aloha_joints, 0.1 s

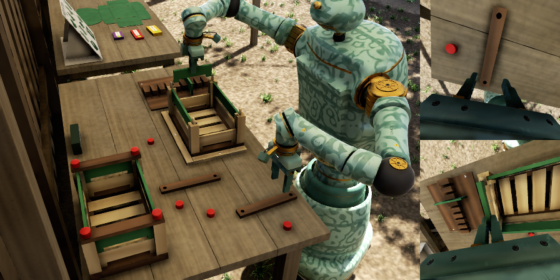R joints 129 52 -103 100 -127 129 -1, 513 -317 199, -2 -19 -98, -1 98 -19, 7. L joints 93 60 -80 129 124 -115 110, 417 239 66, 0 0 -100, 6 -100 0, 54. Torso joints 217. Base. Camera 918 1011 869, -27 -76 -59, -94 34 0
[1.626, 1.043, -1.404, 2.250, 2.164, -2.000, 1.923, 0.49, 2.255, 0.903, -1.798, 1.754, -2.218, 2.260, -0.010, 0.06, 0.217, 0.000, 0.000, 0.000]

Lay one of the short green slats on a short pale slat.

[1.627, 1.043, -1.404, 2.252, 2.164, -2.001, 1.924, 0.49, 2.225, 0.907, -1.796, 1.756, -2.215, 2.243, 0.005, 0.00, 0.217, 0.000, 0.000, 0.000]
